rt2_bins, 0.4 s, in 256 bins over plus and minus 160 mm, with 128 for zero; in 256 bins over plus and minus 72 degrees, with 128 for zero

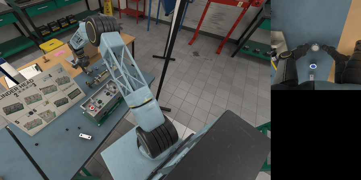R 882 34 33, 0 1 -100, 96 29 1, 39, tips 0 -32 175, 30 124 157, 0 30 178, -30 119 162. Base. Camera -1 158 780, 48 -37 -79, -61 -79 0

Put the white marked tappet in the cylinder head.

0 128 128 127 128 128 128 201 128 130 129 128 128 128 128 124 128 128 128 128 128 128 128
